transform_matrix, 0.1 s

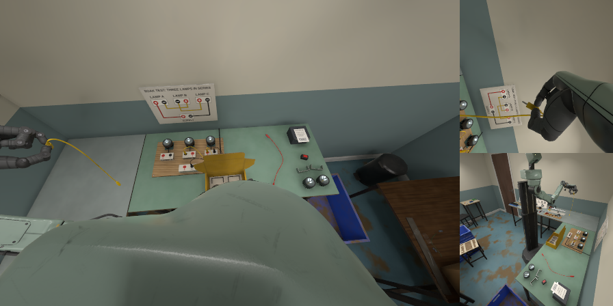R 175 606 564, 71 -38 -59, 66 65 38, 0, tips 23 42 130, 26 65 131, 9 54 76, -14 52 67. Base. Camera 94 21 944, 48 15 -86, 31 -95 0
matrix: -0.245 0.657 0.712 0.175 0.657 0.653 -0.377 0.606 -0.713 0.376 -0.592 0.564; gripper: 0.000; thumb: 0.023 0.042 0.130; index: 0.026 0.065 0.131; middle: 0.009 0.054 0.076; ring: -0.014 0.052 0.067
base: 0.000 0.000 0.000

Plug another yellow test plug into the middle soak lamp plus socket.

matrix: -0.246 0.658 0.712 0.175 0.655 0.654 -0.378 0.607 -0.715 0.373 -0.592 0.542; thumb: 0.023 0.049 0.126; index: 0.027 0.056 0.125
